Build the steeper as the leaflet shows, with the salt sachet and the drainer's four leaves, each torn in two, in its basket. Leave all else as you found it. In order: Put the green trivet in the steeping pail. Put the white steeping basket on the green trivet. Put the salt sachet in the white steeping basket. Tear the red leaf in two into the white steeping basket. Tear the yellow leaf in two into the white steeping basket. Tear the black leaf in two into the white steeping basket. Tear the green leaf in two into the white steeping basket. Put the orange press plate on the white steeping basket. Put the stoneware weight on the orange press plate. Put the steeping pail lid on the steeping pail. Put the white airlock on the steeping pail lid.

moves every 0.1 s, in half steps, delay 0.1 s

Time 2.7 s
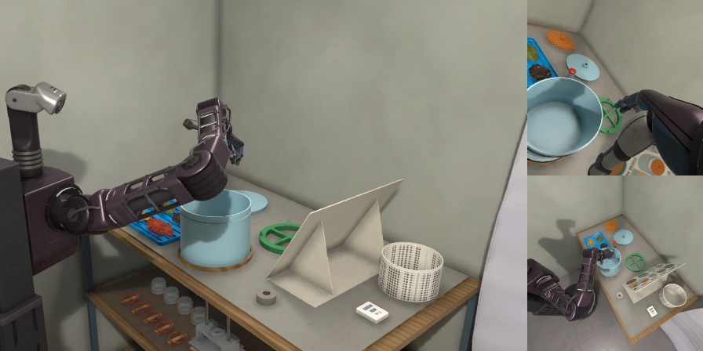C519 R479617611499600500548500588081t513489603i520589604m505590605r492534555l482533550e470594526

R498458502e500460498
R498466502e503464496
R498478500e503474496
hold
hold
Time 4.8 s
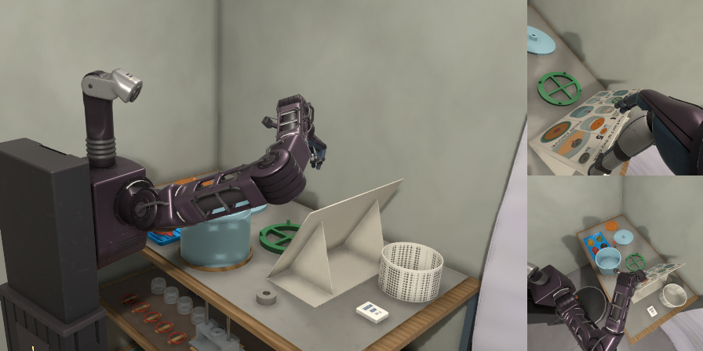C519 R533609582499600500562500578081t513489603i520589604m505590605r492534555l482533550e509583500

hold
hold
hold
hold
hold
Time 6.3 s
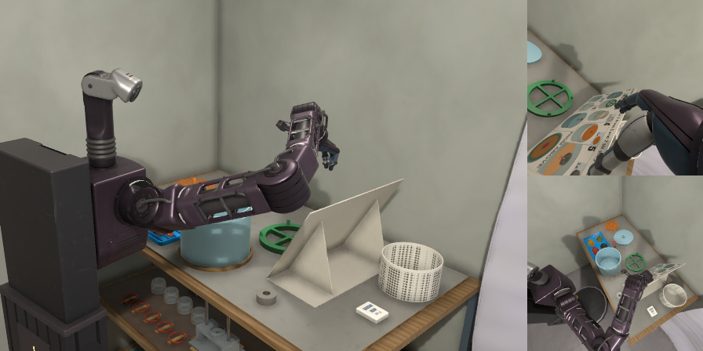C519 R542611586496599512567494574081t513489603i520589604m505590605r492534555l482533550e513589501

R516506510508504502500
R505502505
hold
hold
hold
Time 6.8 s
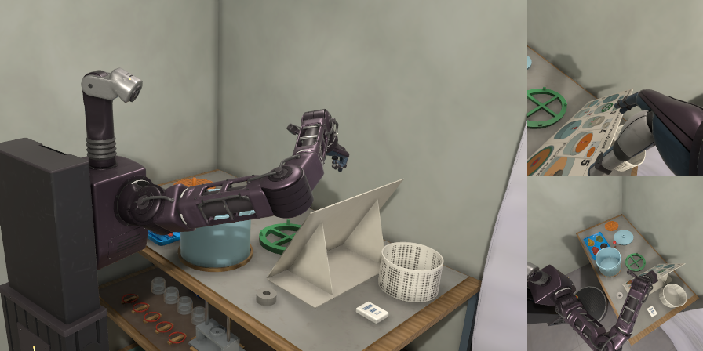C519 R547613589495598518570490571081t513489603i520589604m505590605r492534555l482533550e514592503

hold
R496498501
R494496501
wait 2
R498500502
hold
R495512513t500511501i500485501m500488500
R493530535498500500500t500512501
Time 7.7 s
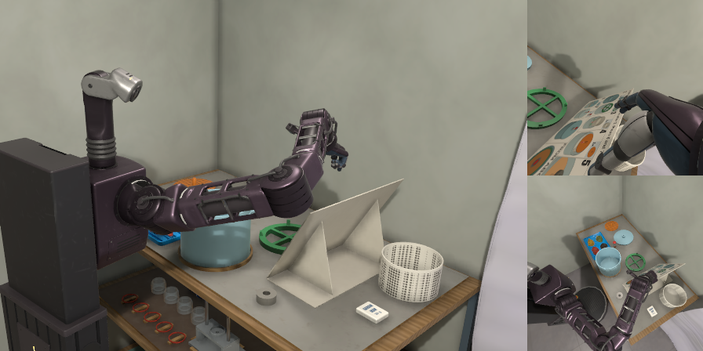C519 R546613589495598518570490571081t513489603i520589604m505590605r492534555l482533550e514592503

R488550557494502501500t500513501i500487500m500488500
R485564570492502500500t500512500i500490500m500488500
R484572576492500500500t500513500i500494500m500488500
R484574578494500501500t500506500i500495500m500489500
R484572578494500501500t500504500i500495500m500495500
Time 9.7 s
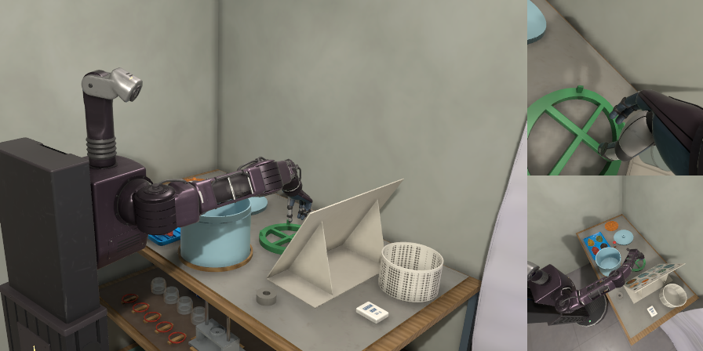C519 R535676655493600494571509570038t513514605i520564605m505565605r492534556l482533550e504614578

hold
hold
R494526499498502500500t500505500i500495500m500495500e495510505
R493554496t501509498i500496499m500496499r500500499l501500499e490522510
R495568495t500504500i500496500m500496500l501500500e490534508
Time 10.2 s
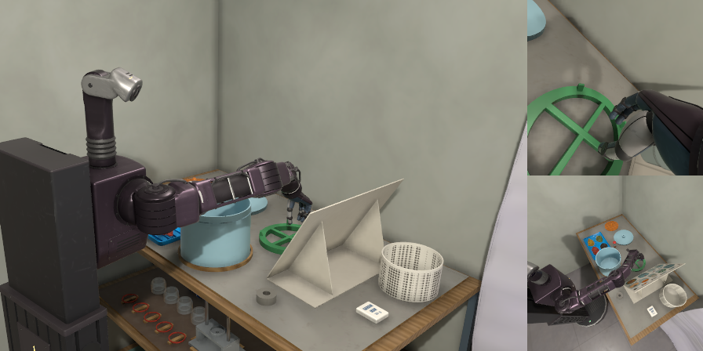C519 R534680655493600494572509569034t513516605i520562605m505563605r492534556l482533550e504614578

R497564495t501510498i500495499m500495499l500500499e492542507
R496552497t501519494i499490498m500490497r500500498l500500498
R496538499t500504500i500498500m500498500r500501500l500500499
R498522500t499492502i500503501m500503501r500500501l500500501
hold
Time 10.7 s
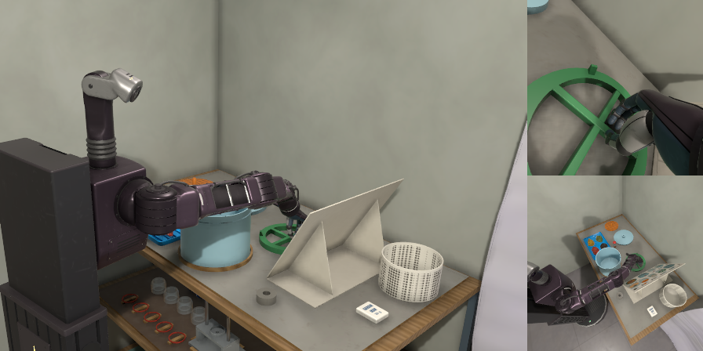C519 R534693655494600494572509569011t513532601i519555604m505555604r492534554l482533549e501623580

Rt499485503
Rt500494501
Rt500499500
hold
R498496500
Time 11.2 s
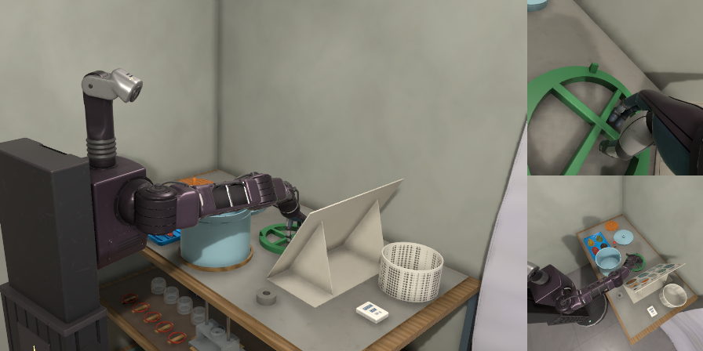C519 R534694655494600494572509569029t512518605i520559605m505560605r492534556l482533550e501625581

R498496500
hold
hold
hold
R496502497
R496508497
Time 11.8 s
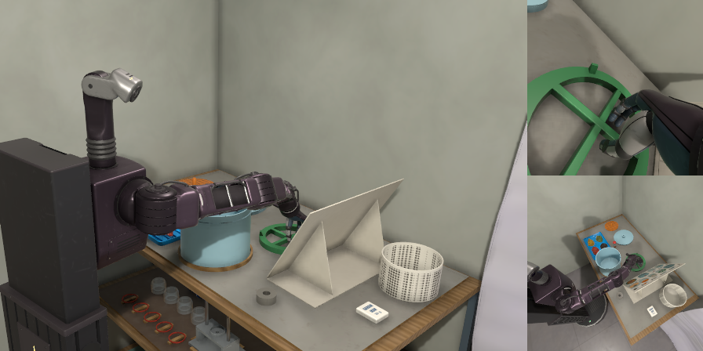C519 R534694655494600494572509569028t513518605i520559605m505560605r492534556l482533550e501624581

R498510500
R498508500
R496504499
R498498500
R498498500
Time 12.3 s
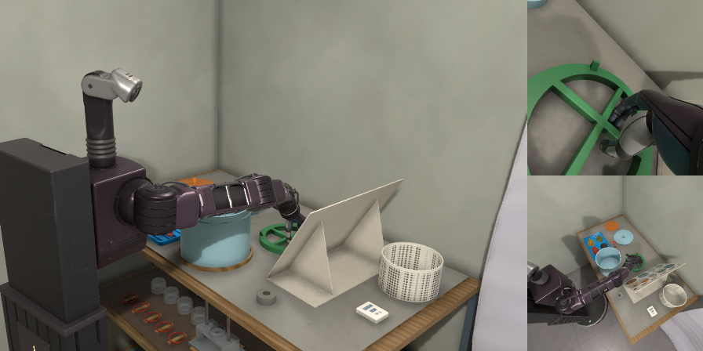C519 R534696654494600494572509569028t513518605i519559605m505560605r492534556l482533550e501626581

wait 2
Ri501500500
hold
R496498499t500505500i500495500m500496500
R493492503500502500500
R491488504t500505500i500495500m500496500
Rt500505500i500495500m500496500
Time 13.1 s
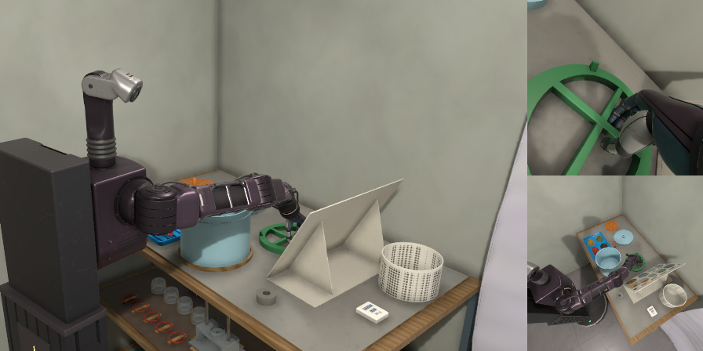C519 R534695655493600494573509568021t513522605i520555605m505556605r492534556l482533550e501625581

Rt500504500i500495500m500496500
Rt500504500i500495500m500496500
R498498500t500504500i500495500m500495500
Rt500505500i500495500m500496500
Rt500500499i500499500m500495500
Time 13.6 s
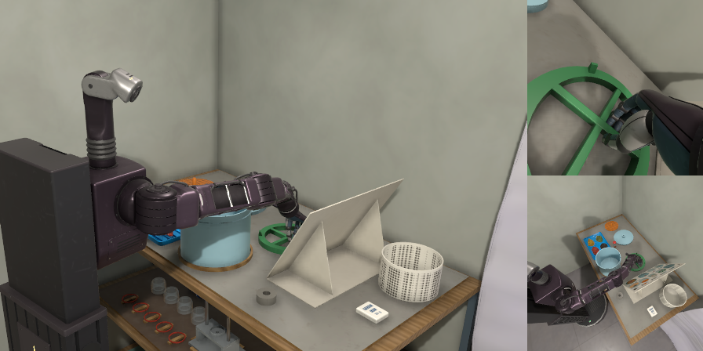C519 R533694655493600494573509568010t513527605i520550606m505550605r492534556l482533550e501624581

Rt500504499i499497499m500499500
Rt501510497i499494498m500497498r500500498l501500499
Rt501517495i499492497m500495497l501500498
Rt502518494i499491497m500493497r500500497
Rt502518494m499493497l501500498
R498500500r500500498l501500498
Rr500500498
Rr500500498l500500498
hold
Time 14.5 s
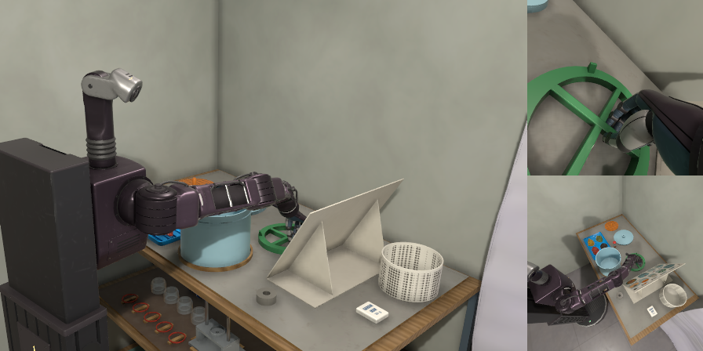C519 R533694655494600494573509568007t513529605i521548606m505549605r492534552l483533547e500625581

Rr500500498l500500498
R498488500
R498466500
R498436500i497490496r500501498l500501499
R496410497
R496396497
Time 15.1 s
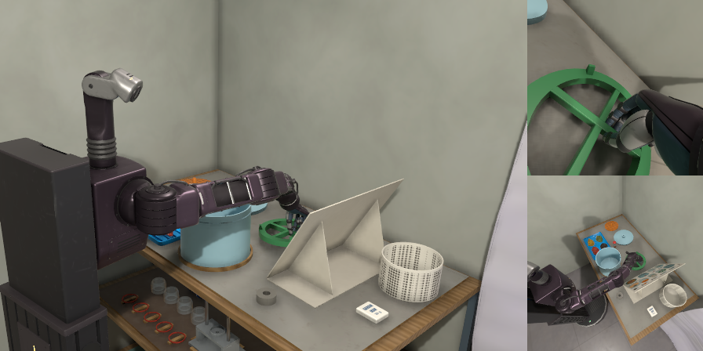C519 R533686655494600494573509568007t513529605i520548606m505549605r492534549l482533544e502620580

R498390500e507434485
R496390499e500432488
R492386498500500500500r499501499l500501499
R479392494
R457402491
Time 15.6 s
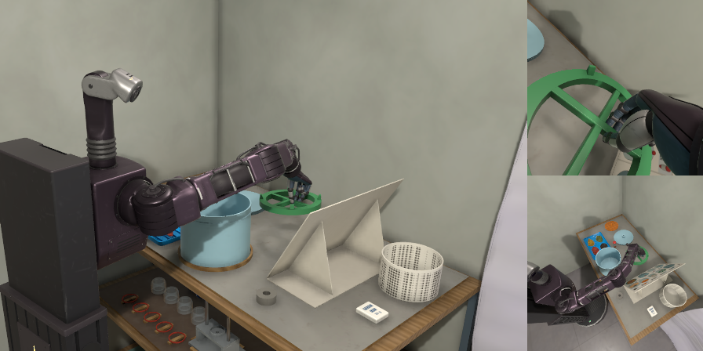C519 R533657655494600494573508568007t513529605i520548606m505549605r492535548l482534543e504603576

R431422486
R410450481
R396474478e492450482
R390494477e488458491
R388504477500502500500e484464499
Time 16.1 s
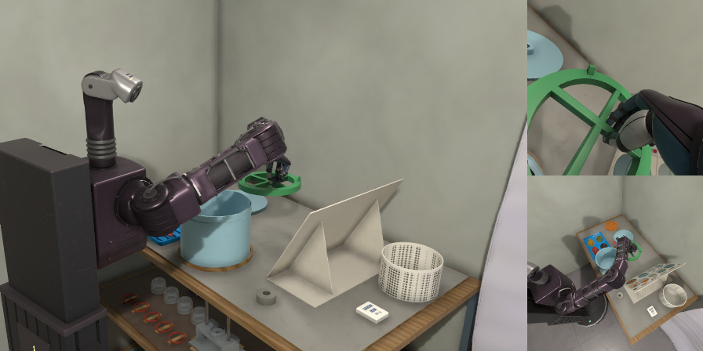C519 R513643650494600494573508568007t513529605i520548606m505549605r491535547l482535543e504588570

R388506477e480470506
R388506479e475474511
R390506479e472476517
R400506479e472480519
R418506483e474484519
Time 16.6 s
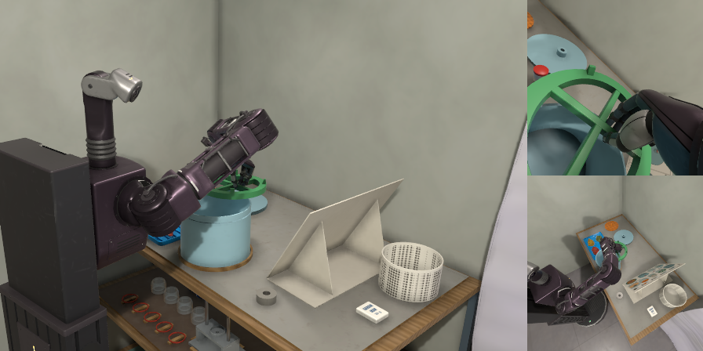C519 R485645645495600495573507568007t513529605i520548606m505549605r491535547l482535543e498580571

R445504489
R475500495
hold
R498498500500500502500t501517494r500501499
hold
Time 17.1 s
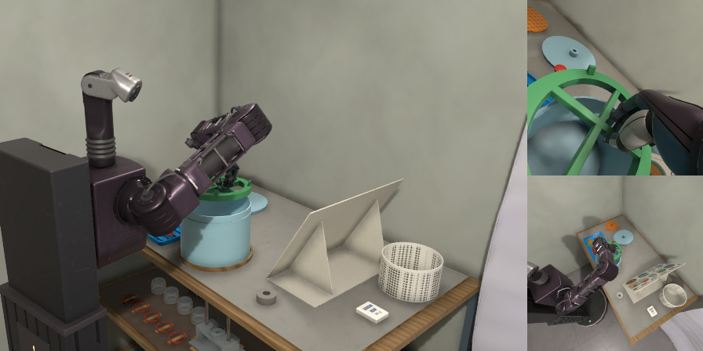C519 R476645643494600495573508568007t513529605i520548606m505549605r491535547l482535543e494578574

hold
R492500470
R488502442
R488512440
R491528455
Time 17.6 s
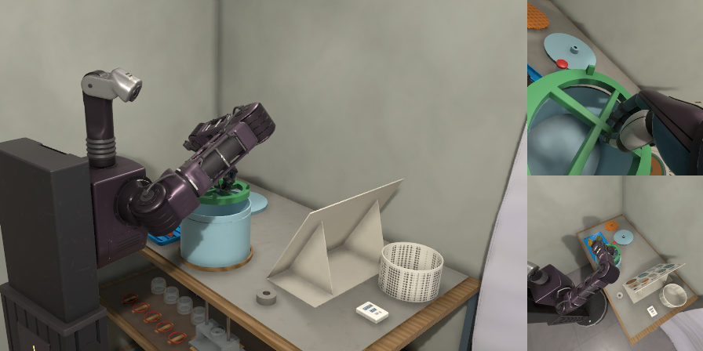C519 R474646635494600495573508568007t512529605i520548606m505549605r491536547l482535543e496576570

R494546478498502500500
R497558495e502524519
R498572502498500502500e501534527
R498582500
R498588500497500505500
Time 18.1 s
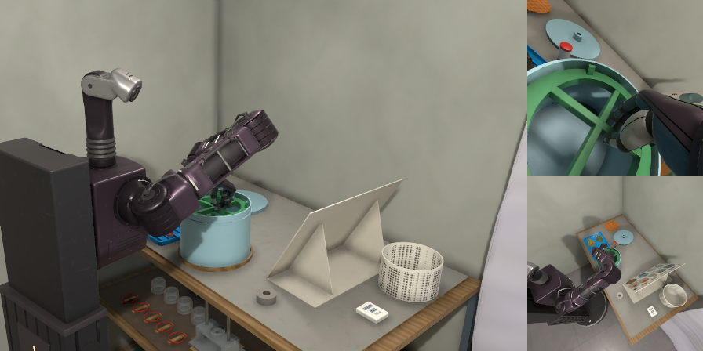C519 R474661631493600494574509567007t512529605i520548606m505549605r491536547l482535543e498581572

R498588500494500507500
R498586500492500509500
R498582500490500510500e504554519
R500572502492500509500e503548515
R500562502494500507500e506554509
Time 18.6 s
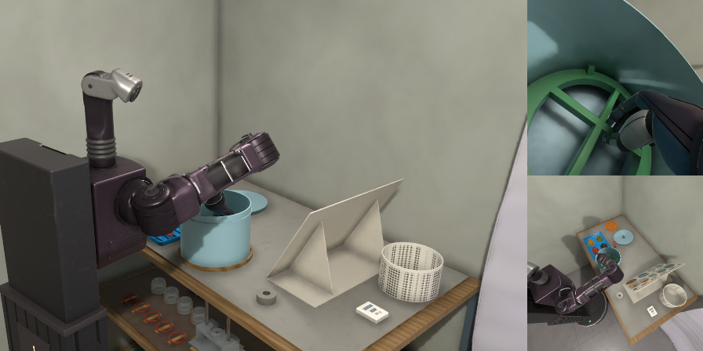C519 R474683631486598487573520566007t512529605i520548606m505549605r491536547l482535543e500597578

R498550500e509556504
R498538500e511544498
R498520500500500500500
hold
hold
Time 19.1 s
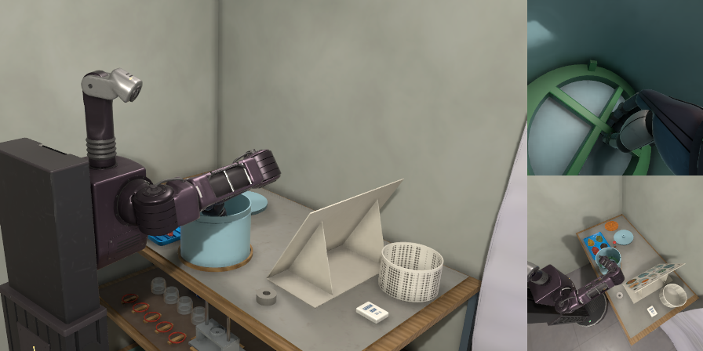C519 R474693631483597485572522566008t512528605i520548605m505548605r491536547l482535543e502608580

Rt502514495i499494498m500495498
Rt500505499i500498500m500498500
R498496500t500499500i500501500m500501500
R498492500t500497500i500503500m500503500
R496472499t500496500i500505500m500505500
R496450499t501487499i500514499m500515500r500499503l500500502
R498428500t501490499m500511500l500499503
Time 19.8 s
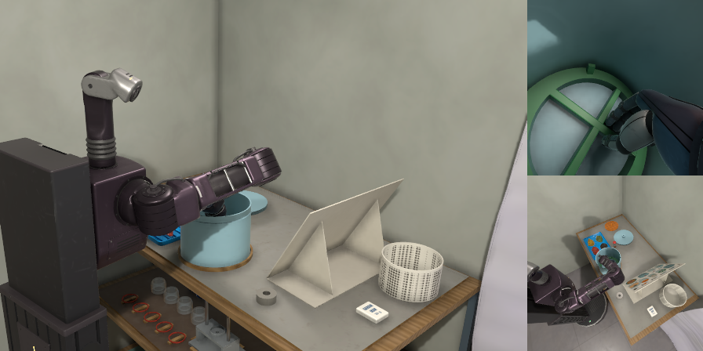C519 R474690631483597485572523566015t512524605i520552606m505552605r491536547l482535543e502607579

R498414500i500509500r500498506l501498504e500440482
R498406500500500498500t500499500l501499504e496436481
R496402499503500495500r500500503l500500503e495434476
R496396499508500489500r500500503l500500502e491432474
R498394498513500486500r500500502e482418470
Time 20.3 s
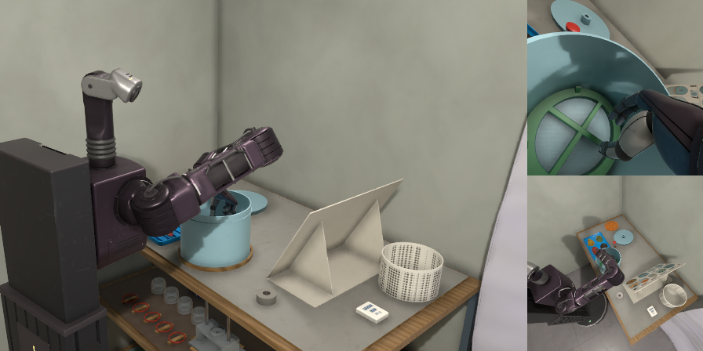C519 R474666631486598487573519566034t513516605i520563606m505562605r491534553l482533548e502592574

R518400492513500484500l500500501e482416457
R540408486511502486500r500500501l500500501e497434444
R570430480506504491500e520466433
R589448474503506496500e534488427
R600458472500506498500e536498426
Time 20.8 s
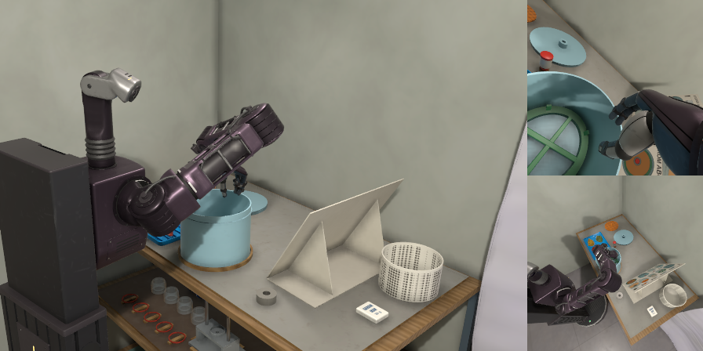C519 R485644628496600497575505566034t513516605i520563606m505562605r491534555l482533550e501575561

R600458472500506498500e531502429
R597458473500506498500e526506434
R597458473500508498500e521508439
R597458473500508498500e518510444
R597456473500506498500e514510452
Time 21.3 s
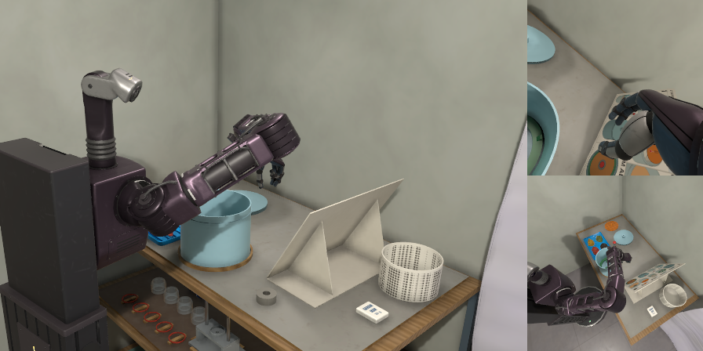C519 R511633621496600498579504561034t513516605i520563606m505562605r491534555l482533550e509575543

R600456472501506496500e513510458
R598456471501506496500e513516466
R598456471500506498500
R597458473500506498500
R599458474500508498500
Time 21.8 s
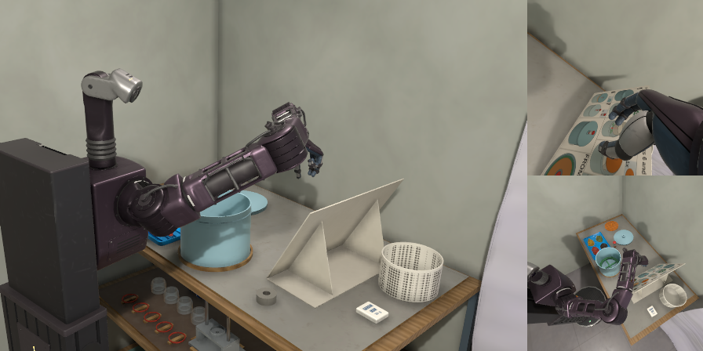C519 R538621613497600499582503557034t513516605i520563606m505562605r491534555l482533550e513579533

R600458472501508496500
R598464469501506496500
R599472467501506496500e503508513
R598498463500506498500e507516514
R590524460500506498500e512526511
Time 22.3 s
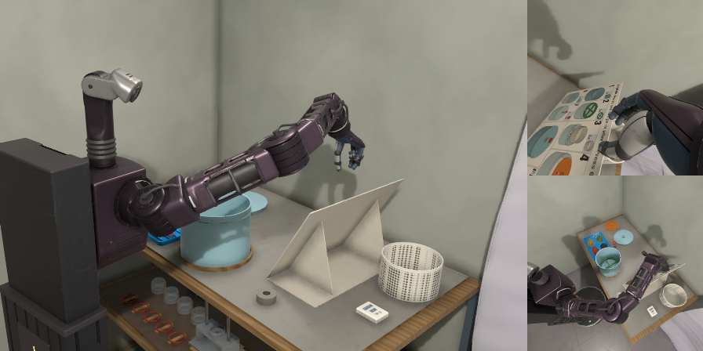C519 R565613605498600499585502552034t513516605i520563606m505562605r491534555l482533550e514582534

R576556457500506498500
R560576457501504496500
R545592458501504496500
R537596459
R535596460500504498500
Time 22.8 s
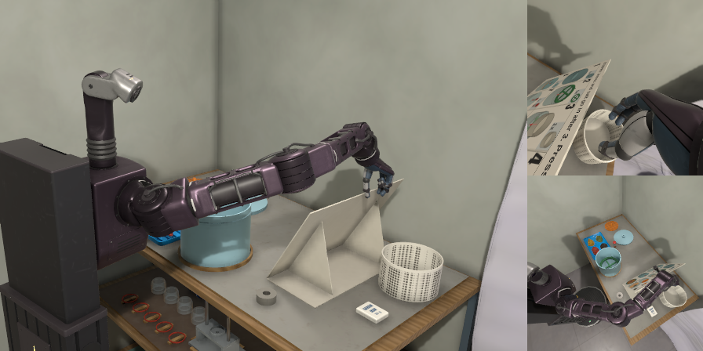C519 R582631594499600500587501549034t513516605i520563606m505562605r491534555l482533550e518592532

R535596460e512542484
R537596461
R534590462502502498500
R529576469500504500500
R521558476
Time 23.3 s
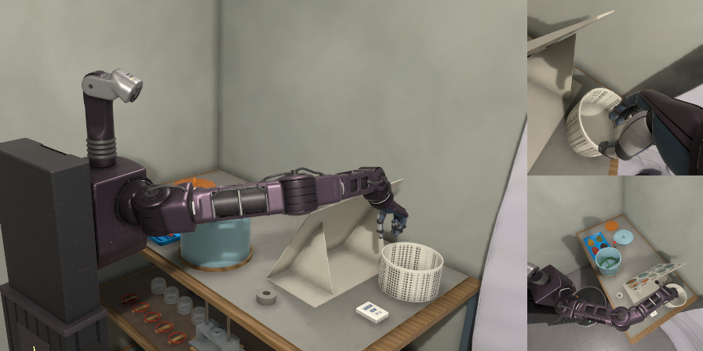C519 R592656584500600500588500547034t513516605i520563606m505562605r491534555l482533550e521604528

R509532488
R501510494500500498500
hold
hold
hold
hold
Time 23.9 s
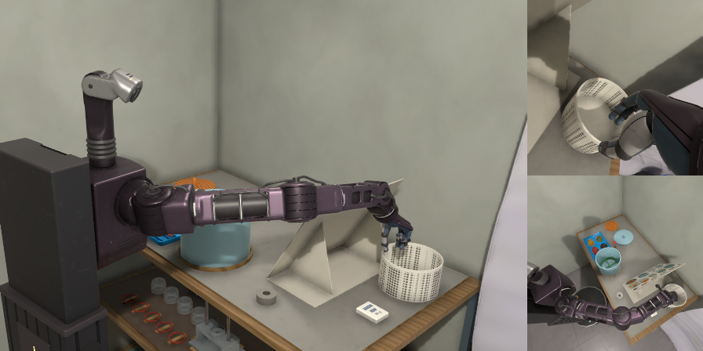C519 R595662581500600500589500546034t513516605i520563606m505562605r491534555l482533550e522608529

R492518498t500506500i500494500m501496501
R490538500
R492548500t500506500i500494500m500495500
R494546501502500500500t500505500i500494500m500494500
R494540501t500505500i500494500m500494500
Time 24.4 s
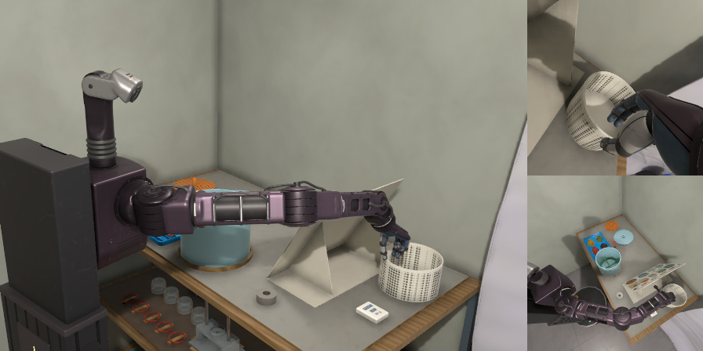C519 R594670581500600500589500546023t513522605i520557606m505558606r491534555l482533550e522611529

R496532499t500505500i500494500m500495500
R496518499t500505500i500494500m500494500
Rt500505500i500494500m500494500
Rt500505500i500493500m500494500
Rt500505499i500493499m500494499
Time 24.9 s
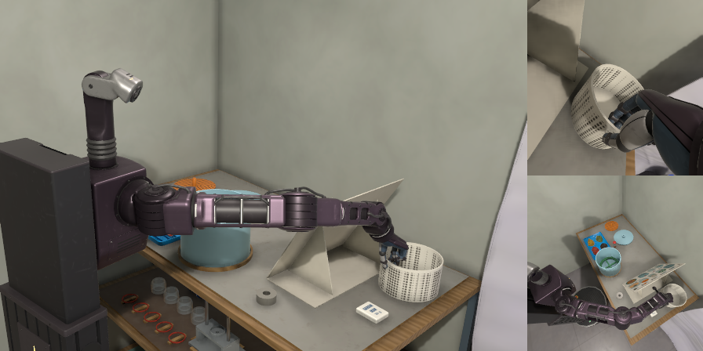C519 R594676581500600501589500546007t513529605i520548606m505549606r491534555l482533550e522615529

Rt500506499i500499499m500494499
Rt500504500
Rt501513495i498492497m499495497r500500499l501500499
Rt503526487i496485494m499489493r500500497l501500498
Rt505534479i495481491m498484489
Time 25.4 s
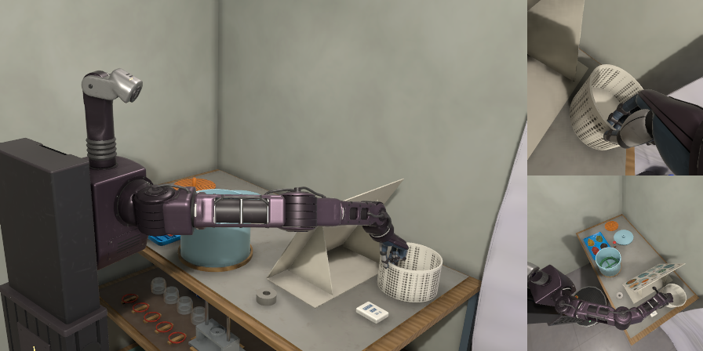C519 R594676581500600501589500546000t513533605i520544605m505544605r491534555l482533549e522615529

Rl500500498
R498494502t505533480i494481491r500500498l500500498
R503476505m497484490r500500498e498490510
R512454509m498484490r500500498l501500498e499486522
R518434512e496480530
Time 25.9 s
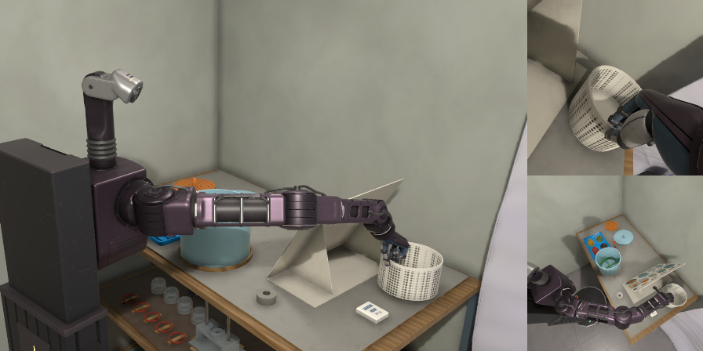C519 R595673582500600501589500546000t512534604i520543606m506544605r492534551l482533546e522614530

R518424512r500500498l500501498
R514412509501500496500
R507400506502500492500
R502388502504500489500t506531481i494481490m498482488r500501498l500501498
R496384499507500487500
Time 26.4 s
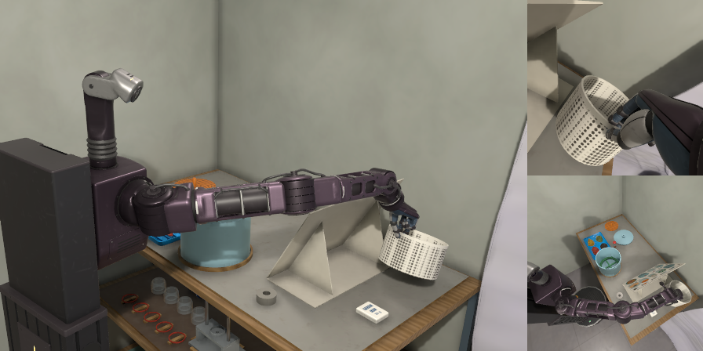C519 R599651584503600501589497546000t512535603i520543606m505545606r492534549l482534544e521607536

R494384499507500487500
R495386497506500489500
R494386499506500489500e488452498
R492386500505500487500t507531481r500501499
R482388507505500487500
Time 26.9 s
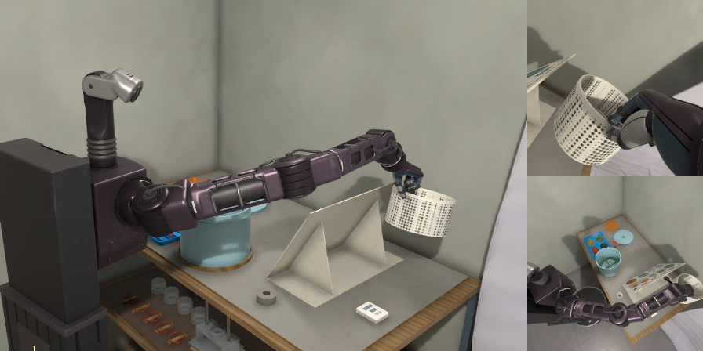C519 R599622584513599507588485546000t511535604i521543606m506545606r492535548l482535543e519595532

R469394514506498489500
R446412525506494491500
R423432537504492493500
R407460546501490496500e485470462
R400480551500490498500e488476469
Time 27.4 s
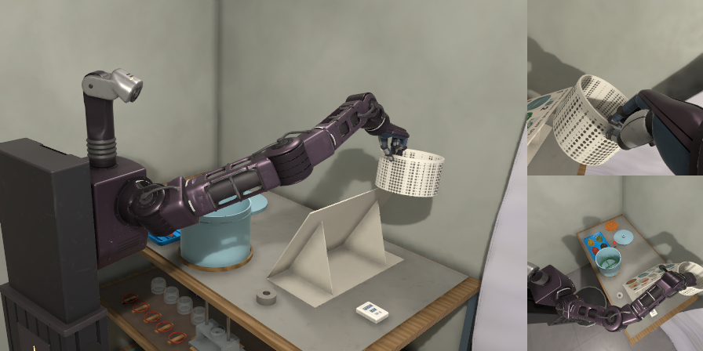C519 R587599591521597512584476549000t512535603i521543606m506545606r492535547l482535543e516584527

R397494552502490500500t508531482i494481490r500501500e490482478
R397500552502488500500e491486486
R397500552500488502500e491484496
R399500553500490502500e491484506
R397500554500490500500e491482512
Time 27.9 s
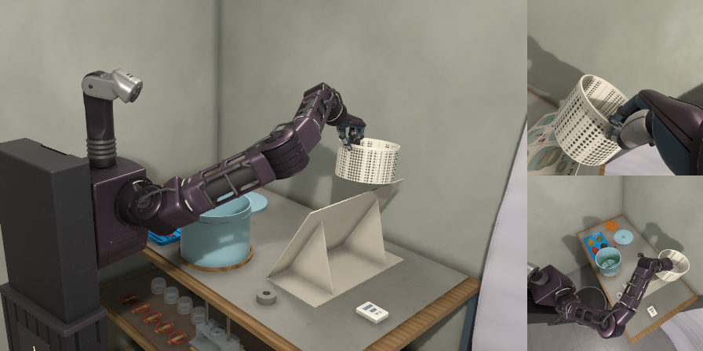C519 R561598604520597514579476556000t512534604i520543606m506545606r492536547l482535543e513579523

R397500554500488500500e488480518
R397498554500488500500t508531482i494480489m498481487e487476524
R397500552500488502500e486476530
R395500552500488502500e483474533
R396502550500488502500e480474535
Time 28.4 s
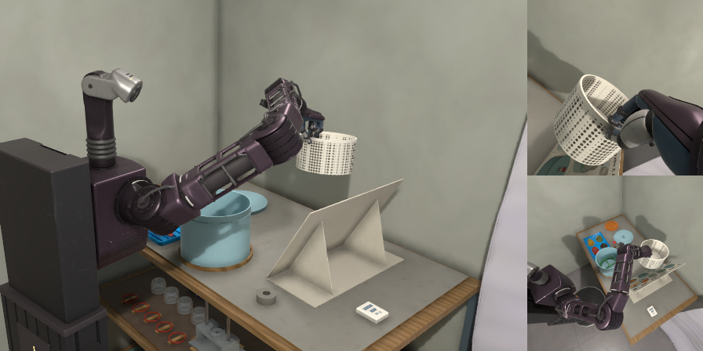C519 R535598618518597515573476564000t512534604i520543606m505545606r492536547l482535543e509573528

R393504541500490502500e479476534
R391506532497488504500e479478532
R389512522495488505500e478478528
R389516512493488505500e479478524
R390520499492488507500e479480520
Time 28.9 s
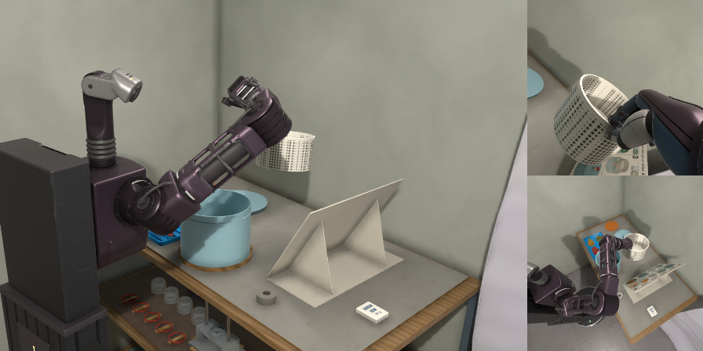C519 R507601627514598514567480571000t512534604i520543606m505545606r492536547l482535543e503566537

R389522491490486508500e476478515
R391526485488486510500e465468513
R391528485488488510500e460466514
R393526486490488510500e465474519
R397524485490488510500
